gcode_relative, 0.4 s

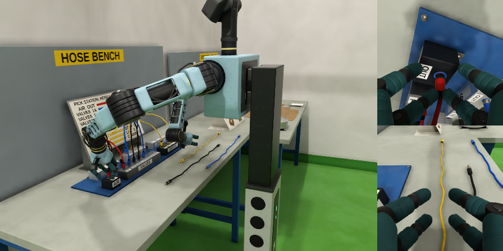R 343 -259 83, 1 -92 -40, -100 -1 -1, 20, tips 19 -18 131, 19 18 131, -19 18 131, -19 -18 131. L 488 268 78, 14 -36 -92, 94 34 0, 41, tips 19 28 131, 19 -28 131, -19 -9 131, -19 10 131. Base. Camera -324 1145 574, 42 -87 -25, -90 -43 -2

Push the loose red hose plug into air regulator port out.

T1 G91 G1 X0.0 Y0.0 Z0.0 A0.0 B0.0 C0.0 S19.8
T2 G91 G1 X0.0 Y-0.4 Z-0.9 A0.0 B0.0 C0.0 S40.6
T2 M100 (middle) 0.0 0.9 1.1
T2 M100 (ring) 0.0 -1.0 0.3
